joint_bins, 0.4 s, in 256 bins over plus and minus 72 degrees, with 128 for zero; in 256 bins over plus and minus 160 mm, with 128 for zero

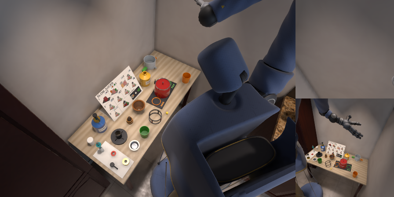R joints 165 20 -141 141 -84 -18 -28, 670 -336 851, 78 -55 -29, -62 -72 -30, 152, tips 0 -92 177, 15 90 178, -15 90 178. Torso joints 900. Base. Camera -176 382 1418, 52 -20 -83, -36 -93 0

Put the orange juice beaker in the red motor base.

128 128 128 128 128 128 128 255 128 128 128 128 128 128 128 128 128 128 90 109 151
